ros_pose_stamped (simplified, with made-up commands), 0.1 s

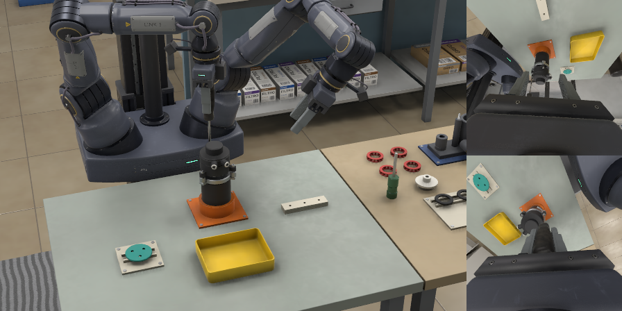R 363 67 284, 1 0 -100, -89 45 -1, 29. L 485 251 270, -20 -54 -82, 94 -34 0, 61. Base. Camera 1968 -352 1146, -82 24 -52, 30 95 -2
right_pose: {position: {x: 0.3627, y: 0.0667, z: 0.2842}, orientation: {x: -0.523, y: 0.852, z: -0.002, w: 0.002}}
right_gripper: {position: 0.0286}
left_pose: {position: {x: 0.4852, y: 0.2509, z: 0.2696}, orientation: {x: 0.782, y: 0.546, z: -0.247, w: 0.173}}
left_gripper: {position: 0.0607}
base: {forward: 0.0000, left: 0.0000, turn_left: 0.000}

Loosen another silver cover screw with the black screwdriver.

right_pose: {position: {x: 0.3627, y: 0.0661, z: 0.2805}, orientation: {x: -0.710, y: 0.704, z: -0.001, w: 0.002}}
right_gripper: {position: 0.0186}
left_pose: {position: {x: 0.4854, y: 0.2511, z: 0.2694}, orientation: {x: 0.782, y: 0.546, z: -0.247, w: 0.173}}
base: {forward: -0.0001, left: 0.0000, turn_left: 0.000}
